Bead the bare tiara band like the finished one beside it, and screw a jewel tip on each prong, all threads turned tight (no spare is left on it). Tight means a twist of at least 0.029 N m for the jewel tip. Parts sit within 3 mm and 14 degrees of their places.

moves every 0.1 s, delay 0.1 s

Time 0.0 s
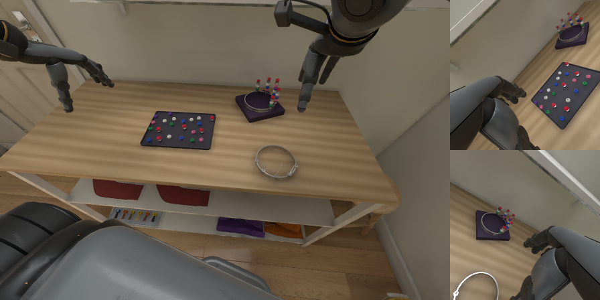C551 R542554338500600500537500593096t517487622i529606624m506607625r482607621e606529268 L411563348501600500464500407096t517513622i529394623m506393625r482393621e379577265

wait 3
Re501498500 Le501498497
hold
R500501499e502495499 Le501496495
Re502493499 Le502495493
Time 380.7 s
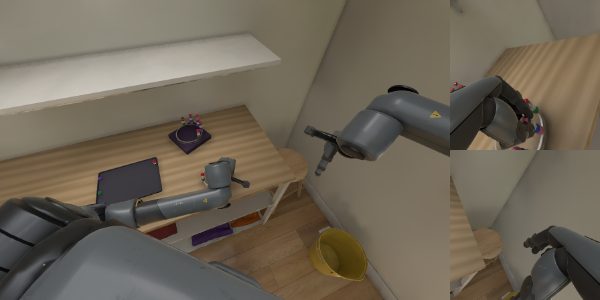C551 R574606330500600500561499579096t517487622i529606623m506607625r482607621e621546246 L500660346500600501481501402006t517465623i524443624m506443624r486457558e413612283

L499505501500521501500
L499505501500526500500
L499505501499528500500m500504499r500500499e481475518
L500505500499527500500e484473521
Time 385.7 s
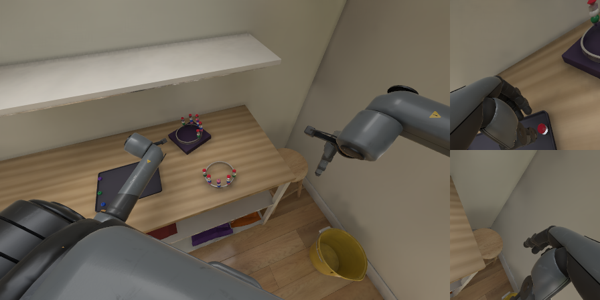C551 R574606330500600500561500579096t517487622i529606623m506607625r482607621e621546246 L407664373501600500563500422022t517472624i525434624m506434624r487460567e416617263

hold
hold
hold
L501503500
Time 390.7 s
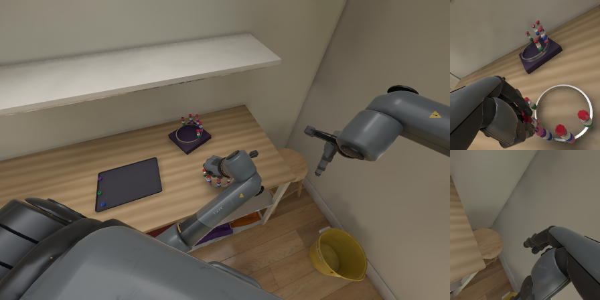C551 R574606330500600500561500579096t517487622i529606623m506607625r482607621e621546246 L489652342500600500577500436007t517464623i525438624m506444624r486457556e448625263

L500502499
L499504498
L499504497
L500504497
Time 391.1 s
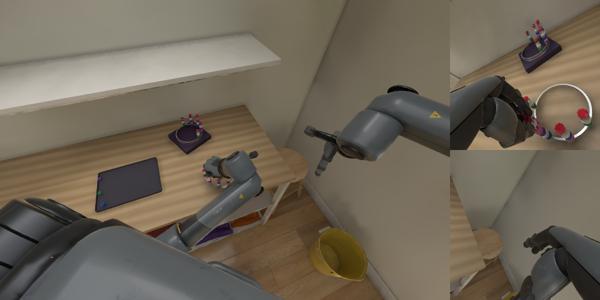C551 R574606330500600500561500579096t517487622i529606623m506607625r482607621e621546246 L489653341500600500577500436007t517464623i525438624m506444624r486457556e447625262

L500504498
L500503500
L500505500
L500507500
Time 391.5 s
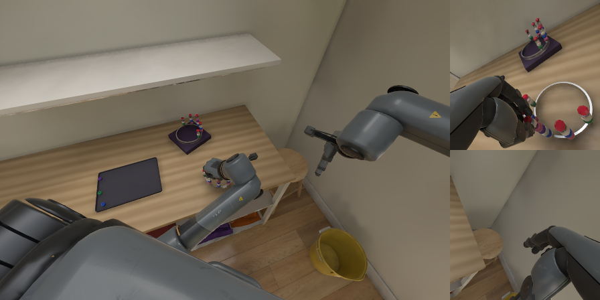C551 R574606330500600500561500579096t517487622i529606623m506607625r482607621e621547246 L489654341500600501577500436007t517464623i525438624m506443624r486457556e447625262

L500508500
L500505501
hold
L500500500t503490497i499507498
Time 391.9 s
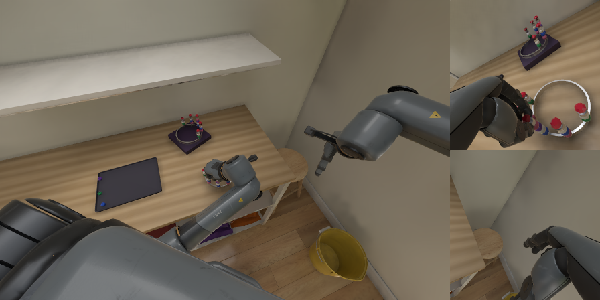C551 R574606330500600500561500579096t517487622i529606623m506607625r482607621e621546246 L489656341500600500577500436005t516463623i525439624m506446623r486457556e447625261

hold
hold
L500501500
L500502500
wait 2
L499501501499514500500m500501500
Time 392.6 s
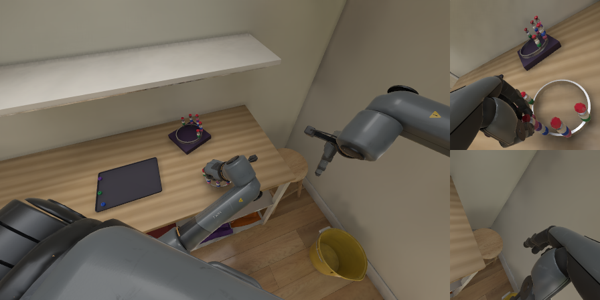C551 R574606330500600500561500579096t517487622i529606623m506607625r482607621e621546246 L489656341500600501577501436004t516463623i525439624m506446623r486457556e447625261

L499501501499529500500e464498499
L498501501500540500500t503491497
L498502502500548500500
L499502502499551500500m500500501e440481506
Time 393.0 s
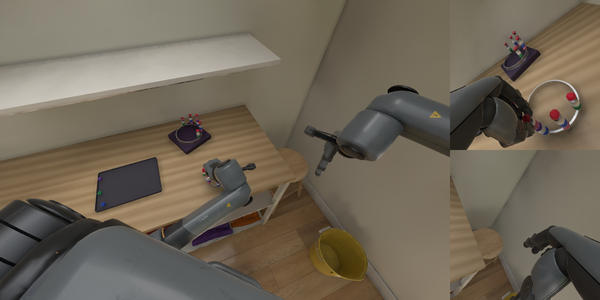C551 R574606330500600500561500579096t517487622i529606623m506607625r482607621e621546246 L488656341500600500548500412004t516464623i525439624m506446623r486457556e433623261

L500502502499551500500t502491497
L500502502500552500500
L501502502500552500500
L501502502499552500500
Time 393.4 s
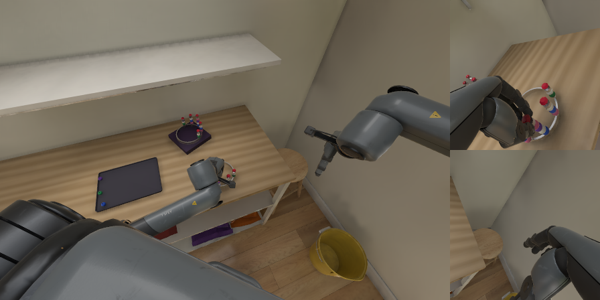C551 R574606330500600500561499579096t517487622i529606623m506607625r482607621e621547246 L489656342499600500473500404005t516464623i525440624m506446624r486457556e409613266

L502503502499551499500
L502503501499549499500
L501503501499547500500
L500504501499547500500
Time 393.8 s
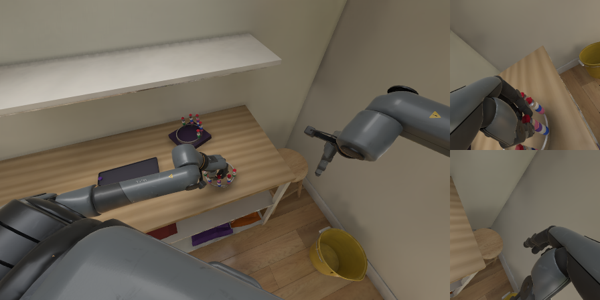C551 R575606330500600500561499579096t517487622i529606623m506607625r482607621e621547246 L490655343500600500413500450005t516464623i525440624m506446624r486457556e394593285

L500504501499546500500e511473541
L501503501500547500500e520492532
L502502499500550500500
L502502498499552500500
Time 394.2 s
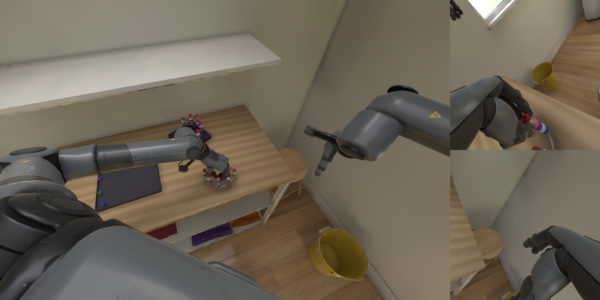C551 R574606330500600500561499579096t517487622i529606623m506607625r482607621e621546246 L490655343500600501402499518005t516464623i525439624m506446624r486457556e397580303

L503501498499552501500
L503501498499548501500
L502501497499540501500
L501501498499526501500
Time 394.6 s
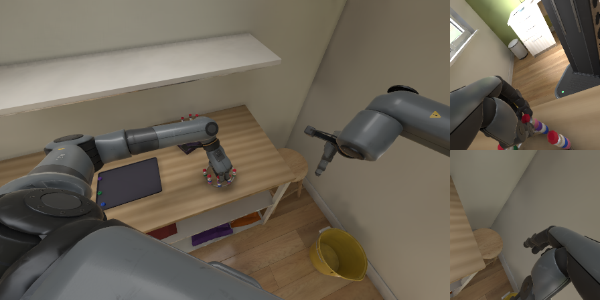C551 R574606330500600500561500579096t517487622i529606623m506607625r482607621e621546246 L491655343500600501441500581005t516464623i525439624m506446624r486457556e412583314

L500501499499512500500
L499501499500503500500
hold
Lt503492498i499506498m500500499
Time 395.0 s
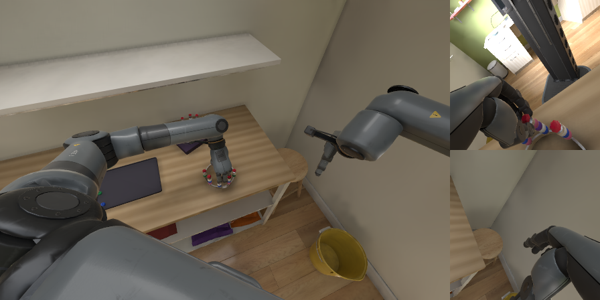C551 R574606330500600500561500579096t517487622i529606623m506607625r482607621e621546246 L491655342501600500461500592005t516464623i525439624m506446624r486457556e417584317

Lt502496499i500503499
Lt500501500i500499500m500500501
L500500500m500499501
Lt500502500i500498500m500498500
L499501500500491500500t500502500i500498500m500497500
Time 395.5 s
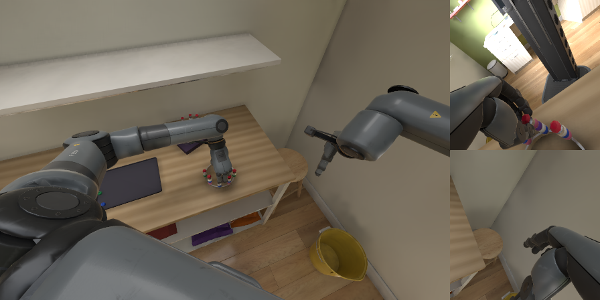C551 R574606330500600500561500579096t517487622i529606623m506607625r482607621e621546246 L491655342500600500461500592008t516466623i525438625m506446625r486457556e417584317

L497503500500477500500t500503500i500497500m500496500
L496503500500464500500t500505500i500496500m500491500r500501504
L497501500500454500500i500498500m500491500r500501505
L498500500500449499500i500501500m500492500r500500506e463490474
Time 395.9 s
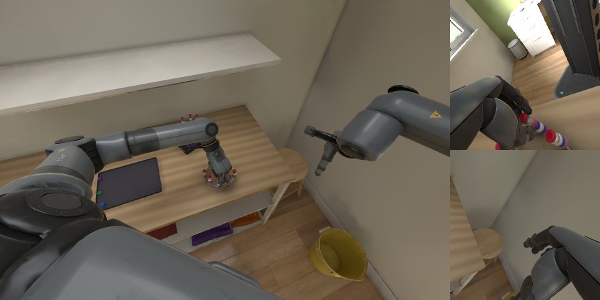C551 R574606330500600500561500579096t517487622i529606623m506607625r482607621e621546245 L490656342499600500428500569017t516469623i525434624m506439624r487458558e410584313

L499500500501448499500i500501500m500497500r500501506
L500499499501449499500i500501500r500501505e472498469
L501498498500451499500t501500501m500501500e479514462
L501498498500453499500i500501500r500501502
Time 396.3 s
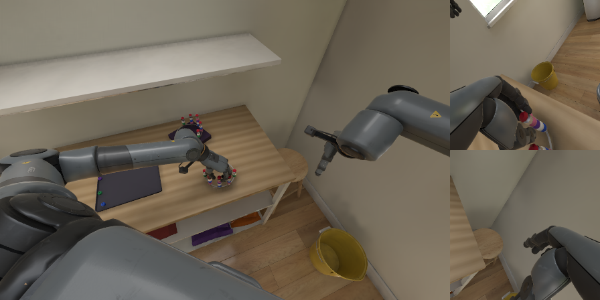C551 R574606330500600500561500579096t517487622i529606623m506607625r482607621e621546246 L490656342499600499400499498021t516471623i525434625m506434624r487459565e396581301

L501498499501453499500e498539452
L502498499502452499500
L501498500502449500500
L500498501501448500500
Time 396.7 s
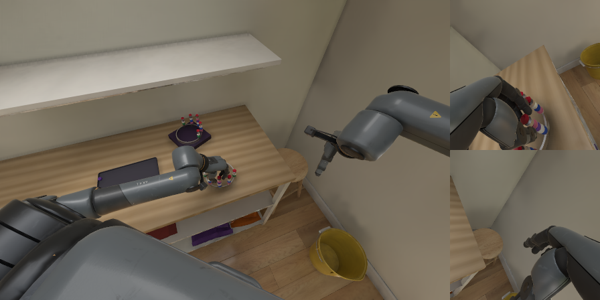C551 R575606330500600500561500579096t517487622i529606623m506607625r482607621e621546246 L490656342500600499426500433020t517471624i525435625m506435624r487460567e395597281

L500498501501447500500e546544462
L501499500501447501500
L501499500500447501500
L501499499500450501500e557523490
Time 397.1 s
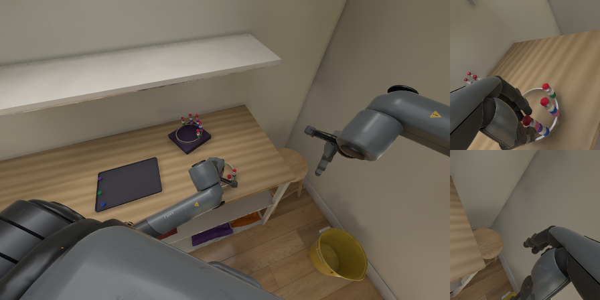C551 R574606330500600500561500579096t517487622i529606623m506607625r482607621e621546246 L489656342501600499497499400020t517471624i525435625m506435624r487460567e414616263

L502498499501457501500
L502499499501467501500e535508505
L501499499500483501500
L500500500500495500500
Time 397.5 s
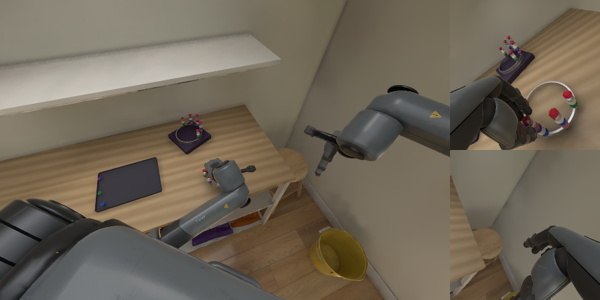C551 R574606330500600500561500579096t517487622i529606623m506607625r482607621e621546246 L490656341500600500552500414020t517471624i525435625m506435624r487460567e434623261

L499500500500499500500
hold
Lt500495500i500504500m500504500
L501499500t500494500i500505500m500505500
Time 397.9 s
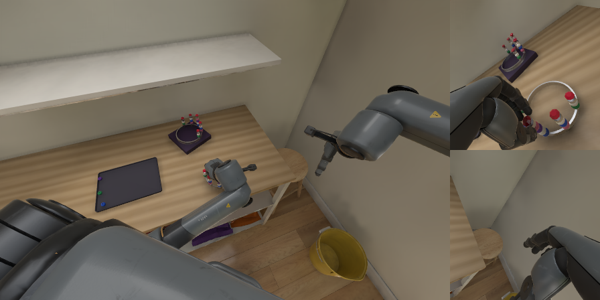C551 R574606330500600500561500579096t517487622i529606623m506607625r482607621e621546246 L490656341500600500553500415020t517471624i525435625m506435624r487460567e436624262

L501499500t500494500i500505500m500505500
Lt500494500i500505500m500505500
L500501500t500500499i500505500m500505500
Lt500500499i500501500m500505500
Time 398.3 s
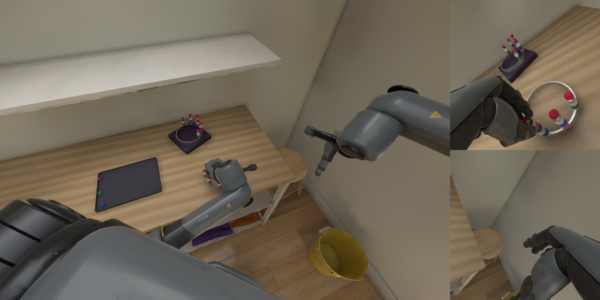C551 R574606330500600500561500579096t517487622i529606623m506607625r482607621e621546246 L490656341500600500553500415009t517466625i525440625m506441625r487460567e436624262

Lm500505500
Lm500505500
L500500499500504500500t500497499i500504499m500501499
L500500499500517500500t501492498i500506498m500501498r500499498
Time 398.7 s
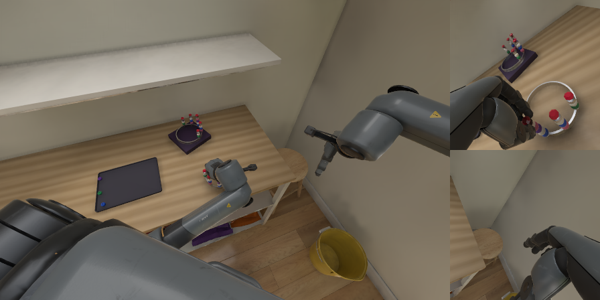C551 R574606330500600500561500579096t517487622i529606623m506607625r482607621e621546246 L490656341500600500553500415008t517468624i525440625m506445625r487460567e436624262

L499501500500531500500t501491498m500502498r500500497e461490503
L498501500500543500500t501491498
L498501500500550500500t501490498i500505499m500503499r500500497
L498501500500552500500t501490497i499507498r500500497
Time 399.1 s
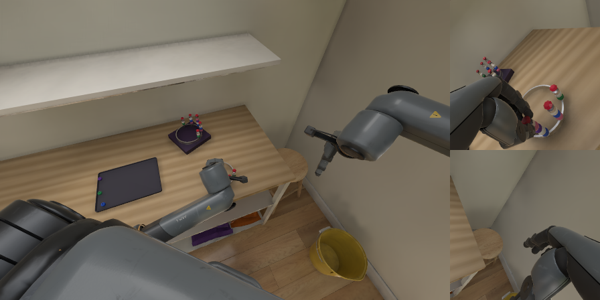C551 R574606330500600500561500579096t517487622i529606623m506607625r482607621e621546246 L490656341500600500503500400006t517466623i525441625m506445624r487460564e421620263

L498502501499552500500m500503498r500500497e448461528
L498502501499552500500r500500497
L499502501500552500500r500500497
L499503501500550500500
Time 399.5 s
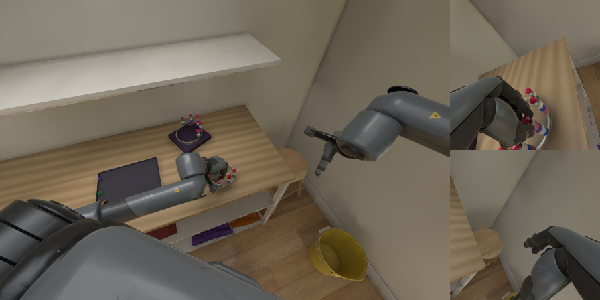C551 R574606330500600500561499579096t517487622i529606623m506607625r482607621e621547246 L490656342499600500431500428006t516465623i525441625m506445624r487460560e399604275

L498503501499548500500m500503499r500499498
L497503502499546500500e501456548
L497503503499545501500
L498503502499547501500r500499499
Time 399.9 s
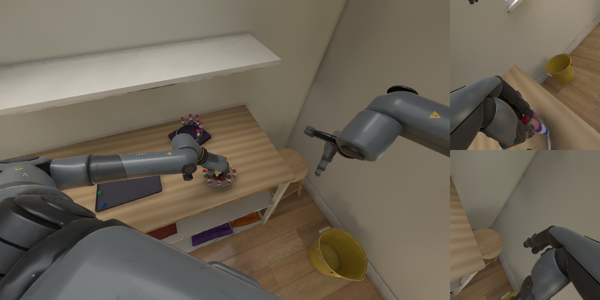C551 R574606330500600500561499579096t517487622i529606623m506607625r482607621e621546246 L490655342499600501400500492005t516465623i525441625m506446624r487459558e393581297

L498503502499550500500e527505528
L500502502499552500500
L500502501499553501500
L500502501499547501500
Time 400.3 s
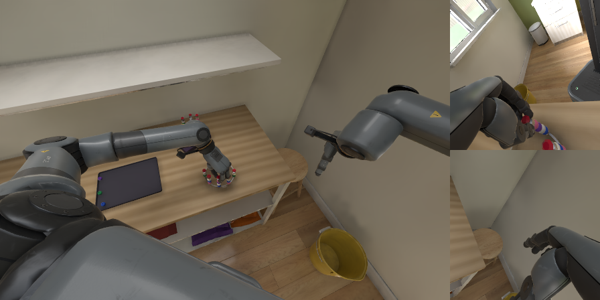C551 R574606330500600500561499579096t517487622i529606623m506607625r482607621e621546246 L490654342500600501422500563005t516465623i525441625m506446624r487458557e404580310

L500502501499539501500
L500501501500525501500
L500501500500511501500
hold
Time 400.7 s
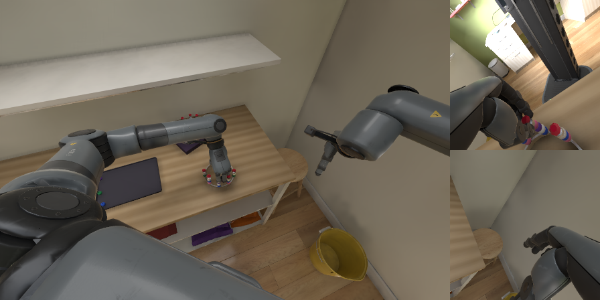C551 R574606330500600500561500579096t517487622i529606623m506607625r482607621e621546246 L490654342500600500461500592005t516465623i525441625m506446624r487458557e415583317

hold
Lt502492498m500502499r500499499
Lt501496499i500503499m500501500
L500500500t500501500i500499500m500499500r500501500
L500500500500497500500r500501501
L499503500500484500500t500501500i500498500m500498500
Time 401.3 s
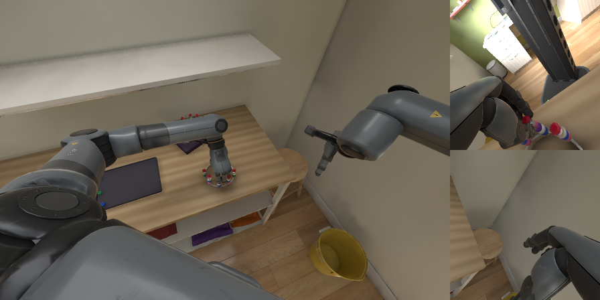C551 R574606330500600500561500579096t517487622i529606623m506607625r482607621e621546246 L491654342500600500462500592007t516466623i525441625m506445624r486457556e416583318

L499505500500470500500t500502500i500498500m500497500
L499504499500457500500t500504500i500496500m500496500e469495480
L498502500501449499500t500506500i501494500m500491500r500501504e463490475
L498500500501447499500t501503500i500496499r500501505
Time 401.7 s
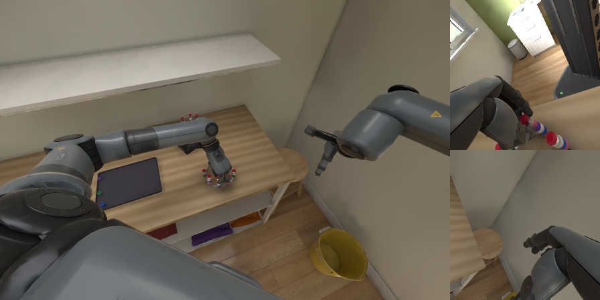C551 R574606330500600500561500579096t517487622i529606623m506607625r482607621e621546245 L490656342499600500427499569012t516469623i525438625m506442624r487458557e408582312

L500499499500448499500i500499499r500501505e469494471
L501498498500451499500r500501506e476508465
L502498498501453499500
L502498498501453499500m500501500
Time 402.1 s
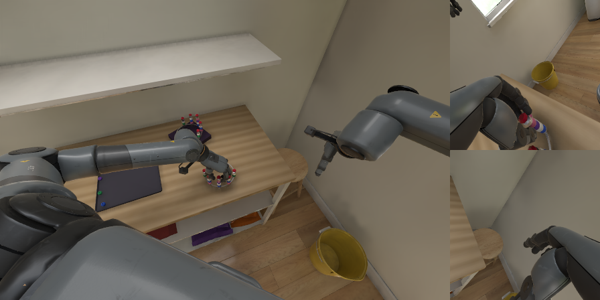C551 R574606330500600500561500579096t517487622i529606623m506607625r482607621e621546246 L489656342499600499400499498021t517472623i525435624m506434624r487460563e395581299

L502498498501453499500e504546450
L501498500501451499500
L501498501501447500500
L501498500501445501500
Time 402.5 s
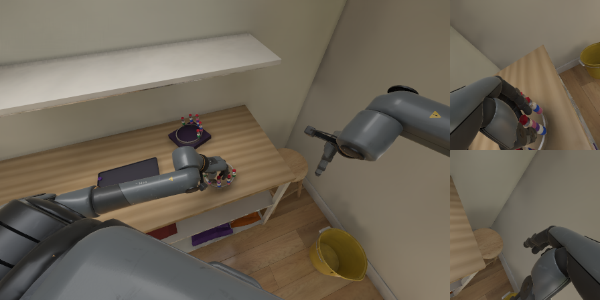C551 R574606330500600500561500579096t517487622i529606623m506607625r482607621e621546246 L490656341500600499426499432020t517472623i525435624m506435624r487460566e396599279

L501499500501444501500e553544465
L501499500501444501500
L502499500501444501500e563528487
L502498500501445501500
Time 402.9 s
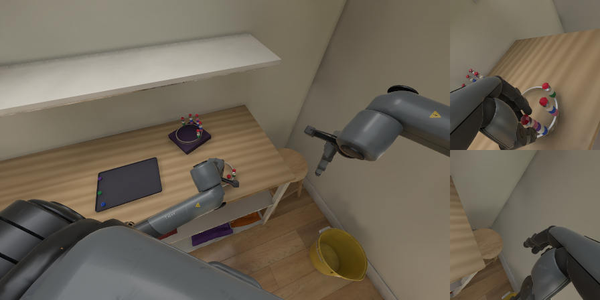C551 R574606330500600500561500579096t517487622i529606623m506607625r482607621e621546246 L489656341500600499501499400020t517472623i525435624m506435624r487460566e418618263

L502499499501453501500e553512504
L502499499500464500500
L501499500500480500500
L501499500500493501500
